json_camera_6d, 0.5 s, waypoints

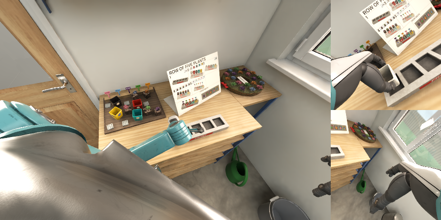R 429 177 322, 0 62 79, 77 -50 40, 96, tips 15 -12 123, 21 106 124, 4 106 125. L 60 103 631, 16 56 81, 32 75 -58, 51, tips 15 -18 124, 21 -83 125, 4 -84 125. Base. Head 32 52. Camera 655, 0 -62 -78
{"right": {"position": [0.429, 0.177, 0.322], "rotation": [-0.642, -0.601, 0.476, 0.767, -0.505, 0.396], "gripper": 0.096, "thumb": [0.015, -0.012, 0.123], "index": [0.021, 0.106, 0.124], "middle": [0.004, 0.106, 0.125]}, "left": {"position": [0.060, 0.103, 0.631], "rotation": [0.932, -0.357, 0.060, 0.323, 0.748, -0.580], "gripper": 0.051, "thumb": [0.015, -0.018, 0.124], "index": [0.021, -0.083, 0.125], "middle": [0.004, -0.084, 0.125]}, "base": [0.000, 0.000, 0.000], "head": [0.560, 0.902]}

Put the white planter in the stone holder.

{"right": {"position": [0.429, 0.177, 0.322], "rotation": [-0.642, -0.602, 0.476, 0.767, -0.505, 0.396], "gripper": 0.096, "thumb": [0.015, -0.012, 0.123], "index": [0.021, 0.106, 0.124], "middle": [0.004, 0.106, 0.125]}, "left": {"position": [0.062, 0.123, 0.653], "rotation": [0.921, -0.371, 0.120, 0.366, 0.720, -0.590], "gripper": 0.036, "thumb": [0.016, -0.032, 0.121], "index": [0.020, -0.073, 0.124], "middle": [0.004, -0.079, 0.124]}, "base": [0.000, 0.000, 0.000], "head": [0.559, 0.902]}
